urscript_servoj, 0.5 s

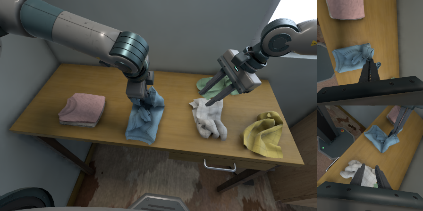R joints 108 47 -112 122 -75 52 -52, 507 -119 987, 0 43 -90, 87 45 21, 39. L joints 101 32 -103 134 -110 83 14, 514 110 969, 36 0 -93, 93 0 36, 3. Torso joints 698. Base. Head 7 53. Camera 129 8 1415, 60 7 -80, 12 -99 0
servoj([1.8857, 0.8168, -1.9544, 2.1364, -1.3060, 0.9154, -0.9030]) # right
rq_move(178) # right
servoj([1.7608, 0.5591, -1.7975, 2.3375, -1.9122, 1.4556, 0.2455]) # left
rq_move(248) # left
set_torso([0.698])
set_base([0.000, 0.000, 0.0000])
set_head([0.1219, 0.9205])

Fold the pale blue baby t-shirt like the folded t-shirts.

servoj([1.8870, 0.8167, -1.9539, 2.1365, -1.3050, 0.9165, -0.9025]) # right
servoj([1.7662, 0.5559, -1.8026, 2.3599, -1.9169, 1.4598, 0.2714]) # left
rq_move(244) # left
set_torso([0.697])
set_base([0.000, 0.000, -0.0002])
set_head([0.1202, 0.9188])
